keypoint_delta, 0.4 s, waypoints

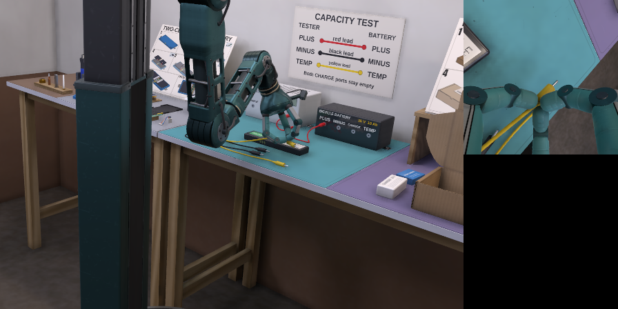R 194 452 1460, 37 85 -38, -30 -28 -91, 6, tips 0 -13 136, 8 4 134, -10 6 135. Base. Camera 512, 2 32 95, 100 -7 0

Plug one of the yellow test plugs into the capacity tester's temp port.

R467449556514496514529497523t500503498i498499499m505497497 B500500500
